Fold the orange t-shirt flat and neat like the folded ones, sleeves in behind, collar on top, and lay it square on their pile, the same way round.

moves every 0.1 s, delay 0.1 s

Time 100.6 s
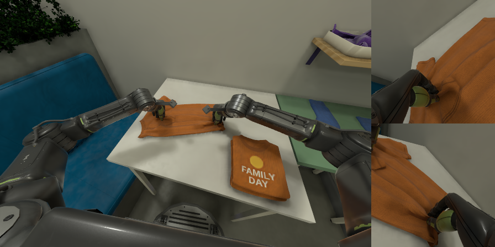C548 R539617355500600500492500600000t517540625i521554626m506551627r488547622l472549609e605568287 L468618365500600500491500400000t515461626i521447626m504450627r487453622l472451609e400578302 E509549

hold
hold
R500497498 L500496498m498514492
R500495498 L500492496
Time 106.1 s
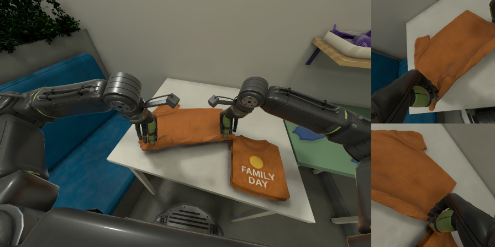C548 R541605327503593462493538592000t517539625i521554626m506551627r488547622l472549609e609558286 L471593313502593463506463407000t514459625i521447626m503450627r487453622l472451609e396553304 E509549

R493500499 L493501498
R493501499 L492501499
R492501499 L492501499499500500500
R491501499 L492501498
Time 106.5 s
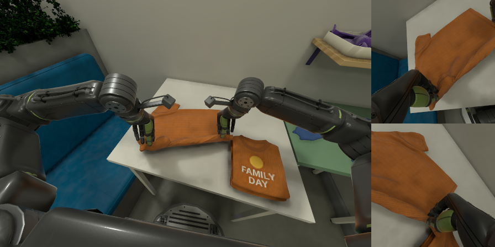C548 R538605327503593462493538592000t517539625i521554626m506551627r488547622l472549609e607559287 L468594312502592462506462408000t514459625i521447626m503450627r487453622l472451609e393553302 E509549

R492501500 L491502498499500500500
R492501500500501500500 L490502498
R491500499 L490502499499500500500
R491500499 L491501499
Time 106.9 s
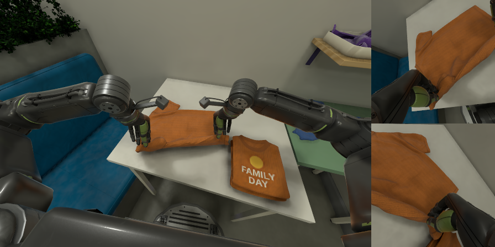C548 R535606327503593462493538592000t517539625i521554626m506551627r488547622l472549609e604559290 L464595312503592460506460409000t514459625i521447626m503450627r487453622l472451609e389554298 E509549

R492501499 L491501498499500500500
R492501499 L492501498
R493500499 L493501499499500500500
R494500499 L493501499
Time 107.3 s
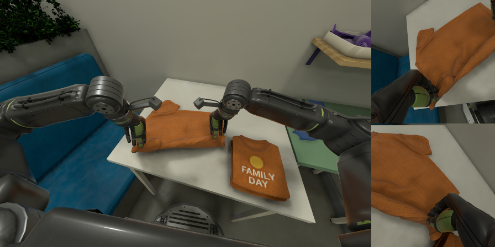C548 R531607327503593462494538592000t517539625i521554626m506551627r488547622l472549609e601560292 L460596312503591459506459409000t514459625i521447626m503450627r487453622l472451609e385554294 E509549

R495500499 L495501499
R497500499 L497500498
hold
hold
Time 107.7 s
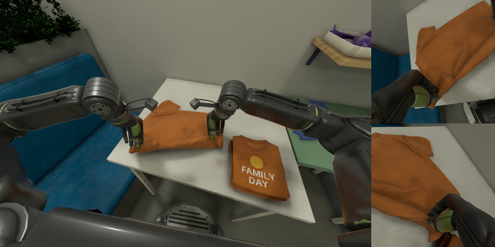C548 R528607327503593462494538592000t517539625i521554626m506551627r488547622l472549609e599560293 L457597311503591458506458409000t514459625i521447626m503450627r487453622l472451609e383554291 E509549

hold
hold
R501499496500502500500 L501499499500501500500
R501500492 L501500499500502500500
R502500490499502500500 L501500499500503500500
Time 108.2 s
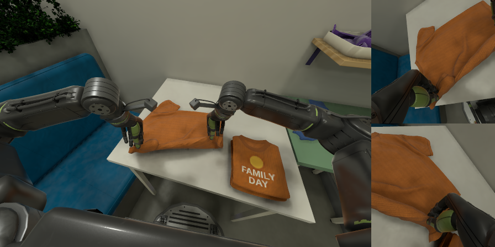C548 R528607327502593462495538592000t517539625i521554626m506551627r488547622l472549609e600560293 L457597311503591458505458409000t514459625i521447626m503450627r487453622l472451609e383554291 E509549

R502501488499503500500 L501500499500503500500
R502501487499504500500 L501500499500503500500
R502501486499504500500 L501500498500503501500
R502501485498504500500 L501500498500503501500
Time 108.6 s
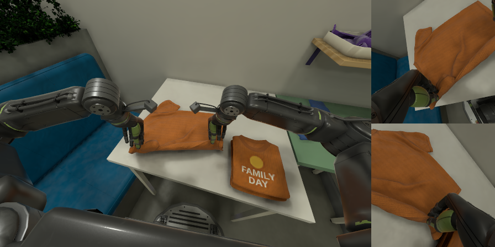C548 R529608322500592461500539592000t516539625i521554626m506551627r488547622l472549609e601561292 L457597311501591458501458409000t514459625i521447626m503450627r487453622l472451609e383555291 E509549

R502501485498504500500 L501501499500504500500
R501501485499504500500 L501501499500504500500
R501501486499504500500 L501500498500503500500
R502501487498503500500 L501500498500503500500
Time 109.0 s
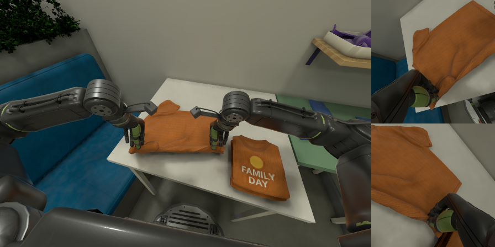C548 R529609315498591460505541591000t516539625i521554626m506551627r488547622l472549609e602562291 L457598311498591458496458409000t514459625i521447626m503450627r487453622l472451609e383555291 E509549

R502501487498503500500 L501501498500503500500
R501501489499503500500e502498499 L501500499500503500500
R501501491 L501500499500502500500
R501500495500501500500
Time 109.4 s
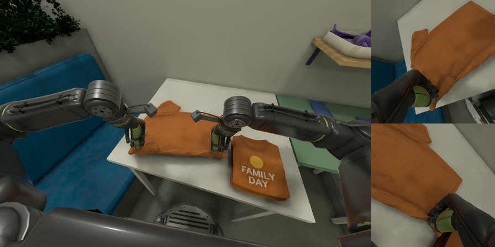C548 R529609310496591458510542590000t516539625i521554626m506551627r488547622l472549609e603562290 L458598311496591458492458410000t514459625i521447626m503450627r487453622l472451609e383555291 E509549

R501499498
hold
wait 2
L502497502
R501499500 L503495507500501500500
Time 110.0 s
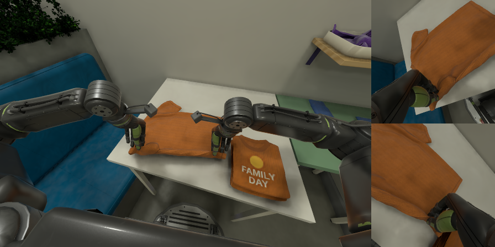C548 R529609310496591458510542590000t516539625i521554626m506551627r488547622l472549609e604562290 L458598311496591458492458410000t514459625i521447626m503450627r487453622l472451609e383555291 E509549

R502500501500501500500 L503495510
R502500501 L503496511
R502500501499501501500 L504496512499501500500
R502499501 L505496514
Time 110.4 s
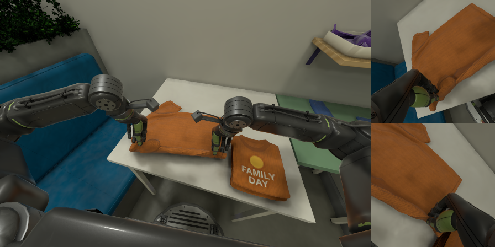C548 R530610310495591458511542590000t516539625i521554626m506551627r488547622l472549609e604562289 L459597315496590458491457410000t514459625i521447626m503450627r487453622l472451609e385555293 E509549

R502500502499501500500 L505498515
R502500503 L505499516500500500500e507499508
R502501503499500500500 L505501517499501500500e509497509
R502501503 L505503518
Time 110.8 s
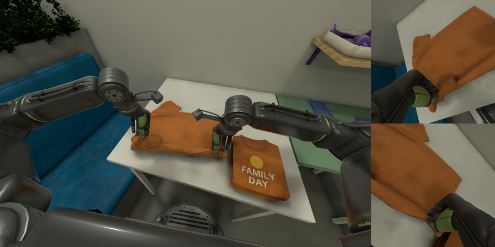C548 R530610312494590457512544589000t516539625i521553626m506551627r488547622l472549609e604562289 L460597322495590456490456411000t514459625i521447626m503450627r487453622l472451609e388555297 E509549

R503502504499500500500 L505507518499500500500
R503502504499500500500 L505510518499501500500
R502503504499500501500 L505512518499501500500
R502503505498500501500 L505512517
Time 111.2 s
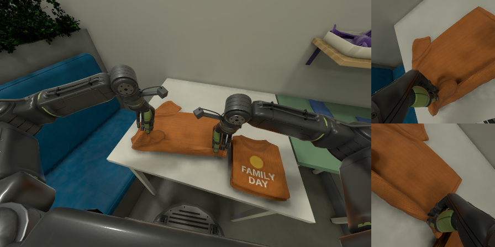C548 R531611314494589455512545588000t516539625i521553626m506551627r488547622l472549609e604563289 L462600331495589455489454412000t514459625i521447626m503450627r487453622l472451609e392556301 E509549

R502502505 L505512515499500501500
R501502504499500500500 L505512513499501501500
R502503503499500500500 L504513512499501500500
R502503503499501500500 L503513511
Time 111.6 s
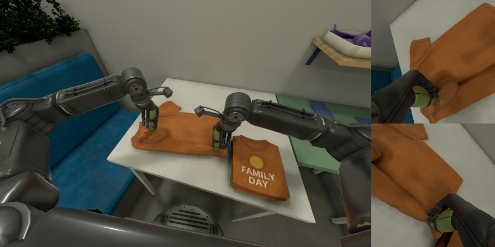C548 R532613316494588453511547587000t516539625i521553626m506551627r488547622l472549609e604564289 L464606338493588453488452413000t514459625i521447626m503450627r487453622l472451609e396559304 E509549

R502503503499501500500 L503512509499500500500
R501503503499501500500 L503511507499501500500
R501502502 L502511506
R501501502499500500500 L502510505
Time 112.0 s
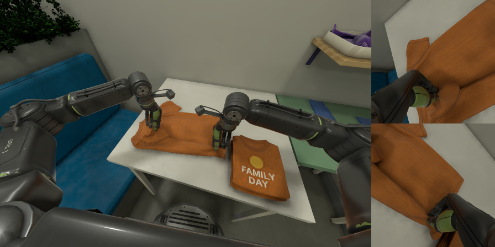C548 R532614317493587451512549586000t516539625i521553626m506551627r488547622l472549609e603564289 L465612342493587451488451414000t514459625i521447626m503450627r487453622l472451609e399562306 E509549

L501505502500500500500
R501500499
hold
L500498499500500500500
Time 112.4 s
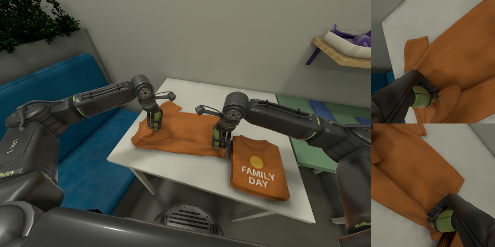C548 R533615318493587450512550586000t516539625i521553626m506551627r488547622l472549609e603565289 L466615344493587451487450414000t514459625i521447626m503450627r487453622l472451609e400563306 E509549

hold
L501499499
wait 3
R500499501 L501499500
R501500503501500500500 L501500502501500500500
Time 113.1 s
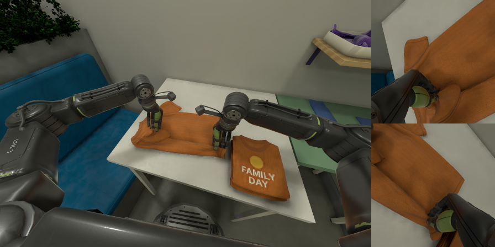C548 R533615318493587451512550586000t516539625i521553626m506551627r488547622l472549609e603565289 L466615344493587451487450414000t514459625i521447626m503450627r487453622l472451609e400563306 E509549

R501501504502500500500 L501501503
R501502504502501500500 L502501502502500500500
R501501504 L502501502
R501500504501500500500 L502500502502500500500
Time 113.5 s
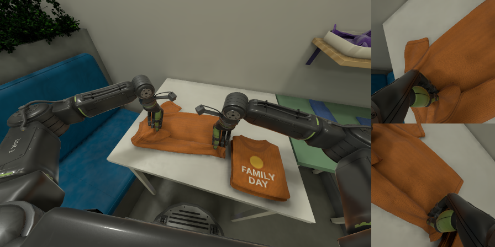C548 R533616320493588452513548587000t516539625i521553626m506551627r488547622l472549609e603565289 L466616345493588453487452413000t514459625i521447626m503450627r487453622l472451609e400563307 E509549

L501500501
R500500499501500500500
hold
hold
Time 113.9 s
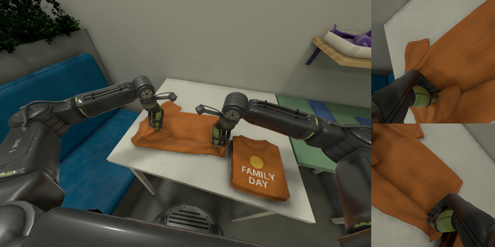C548 R533616321493588454513547587000t516539625i521553626m506551627r488547622l472549609e603565289 L466616346493588454487453413000t514459625i521447626m503450627r487453622l472451609e401564307 E509549

R501498500501500500500 L500498500
R501498501t502530486i499485493m498492495r499505500l499504501 L501498501501500499500t504470485i498516493m501507495r500495501l499496501
R500498502502500500500t500506495i500504499m498507498r499518502l498513502 L501498501502500499500t502494495i499497499m500491499r500490500l498485501
R500498502503500500500t499485499i500516499m498522501r500523500l499520501 L500498501503500500500t501517499i500484499m501484499r499479501l499477501
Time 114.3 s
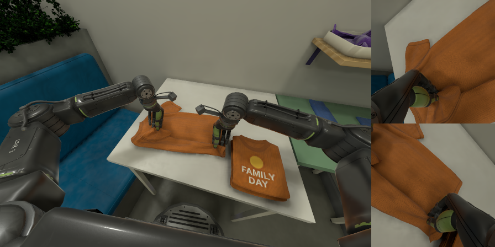C548 R533616322493589455513546588000t516540625i521554626m505551626r487549622l472551609e603565289 L467616346494589455487454412000t514459625i521447626m503449626r487451622l472449610e401564307 E509549

R501498502503500500500t499479500i500516500m500518500r500517500l501520500 L500498502503500500500t501522500i500483500m501481499r500480500l501479500
R501497502502500499500t499477501i500516499m500514499r501507498l502513499 L501498502503500500500t501524501i500482499m501484500l502488499
R501497502502500499500t499490501i500507500r500506499l502507499 L501498502503500500500t500511500i500492499m500492500r501492499l502495499
R501498502503500500500t500498500m500503499l501503499 L501498502503500499500t500502500
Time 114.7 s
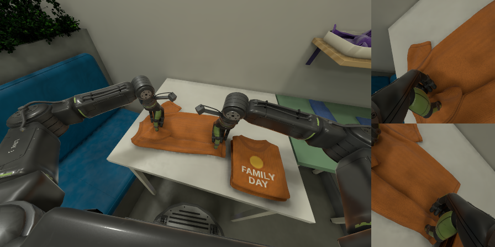C548 R533615323494591458513542590036t515521624i521572625m504571625r487569622l472573610e603565289 L467616348494591458487458410036t515479624i521428626m504429625r487430622l472427610e400564306 E509549

R501498502503500500500r500504500 L501497502i500501500
R501498501503500500500i500499500 L501498501502500500500
R501498501 L500498501502500500500
R501498501502500499500 L500498501502500500500
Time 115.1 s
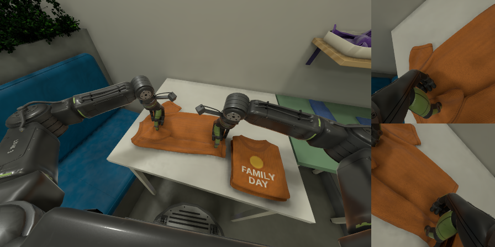C548 R534615324494592462513539591037t515521624i521573625m504573625r487573621l473575609e604564289 L467615349494592462487461409037t515479624i521428625m504427625r488427622l473425610e400563306 E509549

hold
hold
hold
R500494502502500500500 L501494501502500500500
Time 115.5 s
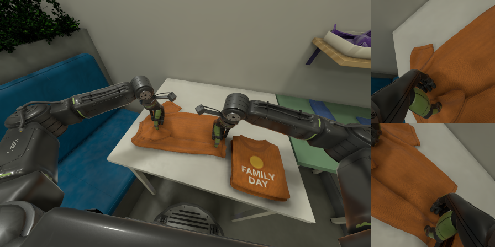C548 R534615325495593463514537592037t515521624i521572625m504573625r487573621l473575609e604564289 L467615349494593463487462408036t515479624i521428625m504427625r488427622l473425610e400563306 E509549

R501488504504500500500 L501488504505500499500
R502484506506500499500 L501484507506500499500
R502483508507500499500 L502483508507500499500
R502482510507500499500 L502481510507500499500
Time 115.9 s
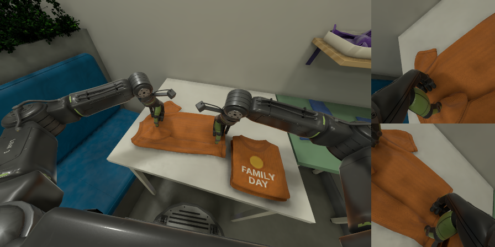C548 R534610328496595470514531594037t515521624i521572625m504573625r487573621l473575609e604562289 L467610352495595469486469406036t515479624i521428625m504427625r488427622l473425610e399562306 E509549

R503481511507500499500 L502480511507500499500e499490501
R504480511507500499500 L502480513507500499500
R505480512507500499500e502486500 L501480513507500499500
R506481512506500499500e503488499 L500481514506500499500
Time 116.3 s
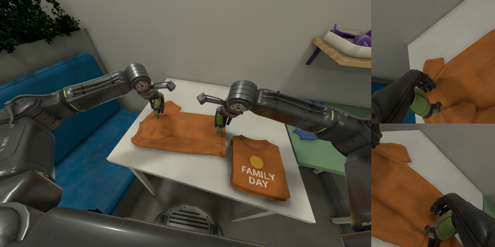C548 R535603333497598478514522597037t515521624i521572625m504573625r487573621l473575609e604558290 L468603357497598478486478403036t515479624i521428625m504427625r488427622l473425610e399558306 E509549

R508481512506500499500 L499482514506500499500
R508483512505500500500 L500483514505500499500
R508485512505500500500 L500484513505500499500
R507488510504500499500 L499487511504500500500
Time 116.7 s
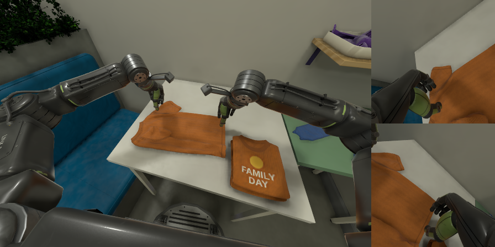C548 R539595340498599488514512598037t515521624i521572625m504573625r487573621l473575609e605554289 L468595365498599488486488402036t515479624i521428625m504427625r488427622l473425610e400556307 E509549

R506490507503500499500 L499490509503500500500
R503494504 L499494505
R501497501
hold
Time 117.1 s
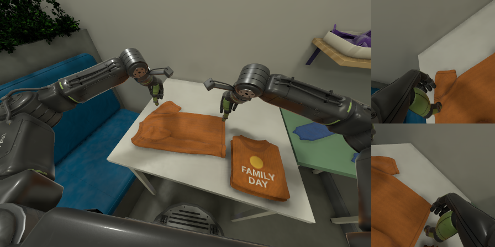C548 R541592343499600491514509599037t515521624i521572625m504573625r487573621l473575609e606553288 L467592369499600491485491401036t515479624i521428625m504428625r488427622l473425610e400555308 E509549

hold
R502501504501500500500t500504500i500496500m500496500r500496500l500497500 L504500505501503500500t500496500i500503500m500504500r500504500l500503500
R503502510502500500500t500509499i500495499m500499500 L507501511502506500500t500491498m500503499
R504504514503500500500t500503500i500497500m500497500l500497500 L509503514503508499500t500497500m500503500
R505505515504500500500t501510498i500495499m500498500 L510504516503509499500t501490498i500505499m500503499
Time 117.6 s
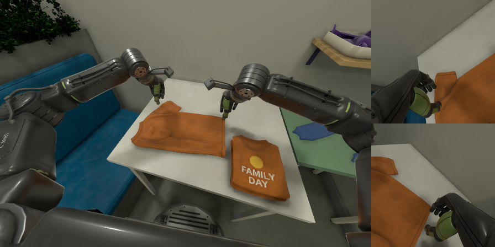C548 R541592346499600493514507599031t515524624i521569625m504571625r487570621l473573609e606553289 L469592372498600493481492402031t515476624i521430625m504430625r488430622l473428610e402555309 E509549

R505507516504500500500t500498501i500501501 L510505517504509499500t500503501i501500500m500499500
R506509516503500499500t500507499i500497500 L510507517504509499500t500502500m500500501
R505510516503500499500t499495501i500502500 L509510517503510499500t499505501i500498501m500499501
R504511515i500501500 L509511517502510499500
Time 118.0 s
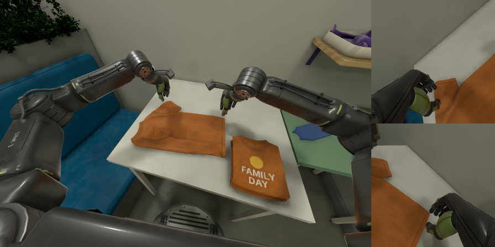C548 R543596353500600497514503599025t515529624i521568625m504569625r487569621l473572609e605555289 L473595380499600498468497405027t515473624i521432625m504431625r488431622l473428610e405558311 E509549

R503513513e497505502 L508512515502508499500
R503514511501500500500e497504502 L508513513501508499500
R502514509 L507515511501507500500
R502515508 L506516510500506500500
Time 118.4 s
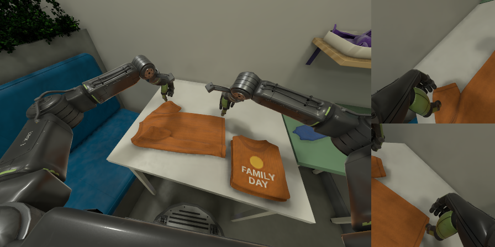C548 R545602359500600499514501599028t515525624i521568625m504569625r487569621l473572609e604558290 L476601387500600500455500411030t515475624i521431626m504431626r488431622l473428610e410561313 E509549

R502516507 L505517508500505500500
R501517505 L504516507501505500500
R501515503 L503515505501504500500
R501512502 L502513503500503500500
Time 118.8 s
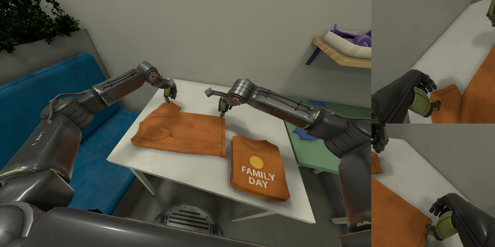C548 R545608362500600499514501599028t515525624i521568625m504569625r487569621l473572609e602561290 L478608391500600500448500415030t515475624i521431626m504431626r488431622l473428610e414565314 E509549

R500506501 L501507501
hold
hold
hold
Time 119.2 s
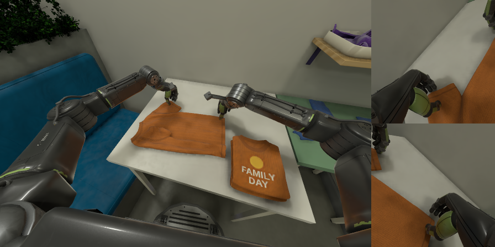C548 R546613364500600499514501599028t515525624i521568625m504569625r487569621l473572609e602563290 L479613392500600500445499417030t515475624i521431626m504431626r488431622l473428610e416566315 E509549

R501501499 L501501499
R501503499 L501503499500501500500
R501505500 L502505499
R500506500 L503505499500501500500
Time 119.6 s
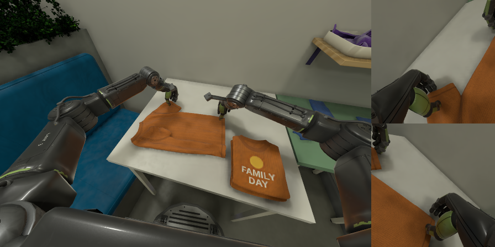C548 R546614364500600500514500599028t515525624i521568625m504569625r487569621l473572609e602564290 L479614392500600500444499417030t515475624i521431626m504431626r488431622l473428610e416567315 E509549

R500507499 L503506499500502500500e502500500
R500507499 L502507499
R500506500 L502506499501501500500
R500506500 L502506499501502500500
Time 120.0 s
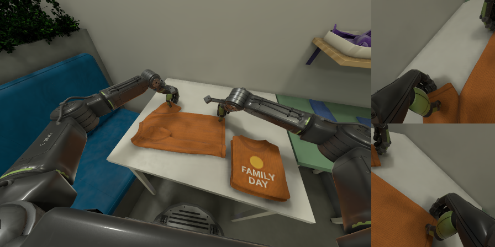C548 R546617364500600499514500599028t515525624i521568625m504569625r487569621l473572609e602565290 L481617392500600500442499418030t515475624i521431626m504431626r488431622l473428610e417567315 E509549

R500506499 L502505499
R500504499 L502504499500501500500
R500502499
hold
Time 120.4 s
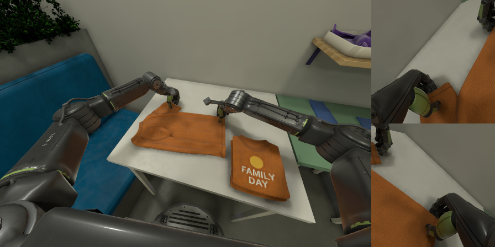C548 R546619364500600500514500599028t514525624i521568625m504569625r487569621l473572609e601567290 L481619393500600500441500420030t514476624i521431626m504431626r488431622l473428610e418569315 E509549

R500501500500501500500t501499500 Lt501499500
hold
Lt502499500
Rt501504501i500495500m500496501r500495500l500495500 Lt501494500i500506500m500506500r500505500l500505500
Rt501504500 Lt501495500
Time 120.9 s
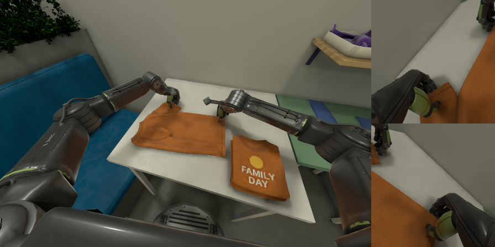C548 R546620365500600500515500599029t514524624i521568625m504569625r487569621l473572609e601567290 L481619393500600500441500420030t514476624i521431626m504431626r488431622l473428610e418569315 E509549

Rt501505500i500495500m500495500r500495500l500495500 Lt501495500i500506499m500506499r500505500
R500502499t500506500i500495500m500494500r500495500l500495500 Lt500495500i500507499m500506499r500505500l500506500
Ri500495500m500494500r500495500l500495500 Li500506500m500506500r500505500l500506500
Rt500505500i500494500m500495500r500495500l500495500 Lt500496500r500505500l500506500
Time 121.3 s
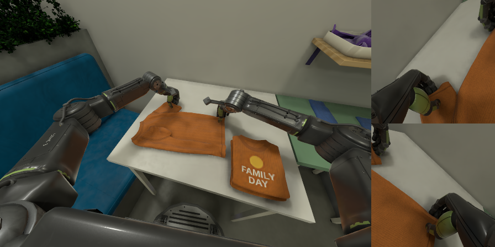C548 R546619365500600500515500599020t515528624i521563626m504563625r487563622l472566609e601567290 L481619393500600500441500420018t515471624i521438625m504438625r488437622l473434610e418569315 E509549

Rt500506500i500494500m500494500r500495500l500495500 Lt501495500i500504500m500505500r500505500l500506500
Rt500506500i500494500m500494500r500495500l500495500 Lt501495500i500506500m500506500r500505500l500506500
Rt500506500i500494500m500494500r500495500l500495500 Lt501495500r500505500l500506500
Rt501507499i500494499m500494499r500495500l500495500 Lt500495500i500506500m500505500r500505500l500506500
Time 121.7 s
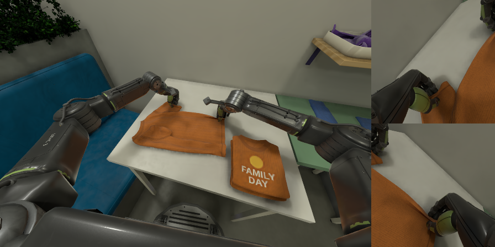C548 R546619365500600500515500599009t514533625i521556626m504557626r487558622l472560609e601567291 L481619393500600500441500420009t515467625i521443625m504444625r488442622l472441610e418569316 E509549

Rt501507500i500493499m500494500r500495500l500495500 Lt500494500i500506499m500506500r500505500l500506499
Rt501507499m500494499r500495500l500495500 Lt500493499i500507498m500506499r500505500l500505499
Rt501510497m500497498r500494500l501494500 Lt501490497i499507498m500504498r500505500
Rt503525490i498486495m501492496 Lt503475491i498513495m501507496r500504500
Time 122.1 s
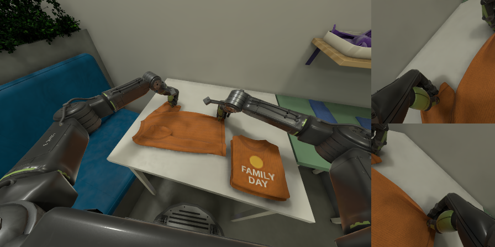C548 R546619365500600500515500599000t515536626i522551626m504551627r487551622l472553609e601567291 L481619393500600500441500420000t514464625i521449626m504449627r488449622l472449609e418569316 E509549

Rt504537482i497480491m501489494 Lt505464482i498520491m501510494
Rt505539479i497477489m501489494 Lt506461480i498522489m501511494
Rt505538480
Rm503491495 Li498522489
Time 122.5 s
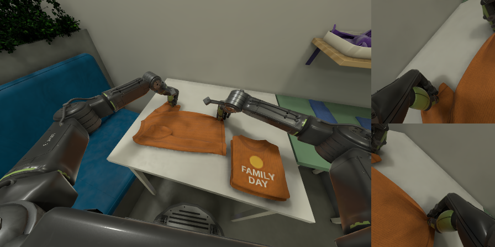C548 R546619365500600500515500599000t515540625i522552626m502548625r487547622l473549609e601567290 L482619393500600500441500420000t514463625i520450626m503451625r488453622l472451609e418569315 E509549

Rt505537480
Rm503490495
hold
hold
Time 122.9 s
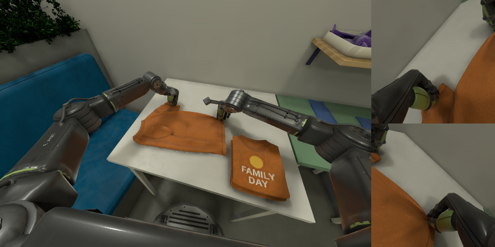C548 R546619365500600500515500599000t515540625i522552626m504548625r487546622l473548609e601567290 L481619393500600500441500420000t514462625i522449626m502452625r488453622l472451609e418569315 E509549

R501499501500499500500t505537480 L499500500
R500495503501499500500 L498496501500499499500
R499493506502499500500 L498494503500498499500
R498492507502498500500e497493504 L497493504501498499500
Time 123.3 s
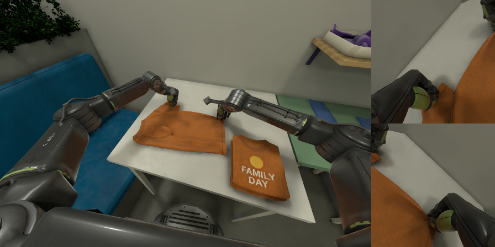C548 R546619365500600500514500599000t515540625i521552626m502547625r487546622l473548609e601567290 L481619393500600500441500419000t514461625i522449626m502452625r488453622l472451609e418569315 E509549

R499493509502498500500 L497493504502498499500
R499494510502498500500 L496493504502498499500
R498495511502498500500 L496495506501498500500
R498496512502498500500 L495496507501497500500
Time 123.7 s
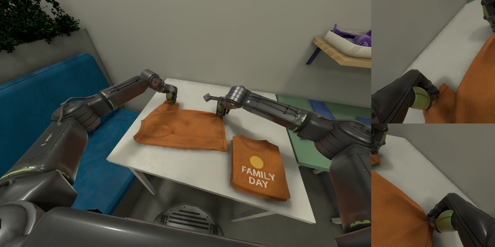C548 R545616369500600503511497599000t515541625i521552626m502548625r487546622l473548609e600564292 L480616395502600502444503418000t514461625i522449626m502452625r488453622l472451609e417568315 E509549

R498497512502497500500 L496497506502497499500
R497498513503497500500 L495498507502497499500
R497499513503497499500 L495499507502497499500
R497499514503497500500 L495499507502497499500
